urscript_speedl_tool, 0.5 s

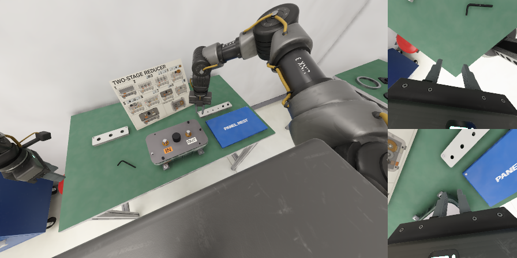R 33 542 500, 0 100 0, 100 0 -10, 24. L -496 474 133, 1 100 0, 81 0 -58, 48. Base. Camera 666, 0 82 57, 100 0 0

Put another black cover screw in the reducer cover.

speedl(in_tool([0.182, 0.191, 0.048, 0.00, 0.00, -0.63]), a=5) # right
rq_move(199) # right
speedl(in_tool([0.000, 0.000, 0.000, 0.00, 0.00, 0.00]), a=5) # left
rq_move(145) # left
set_base([0.000, 0.000, 0.000])
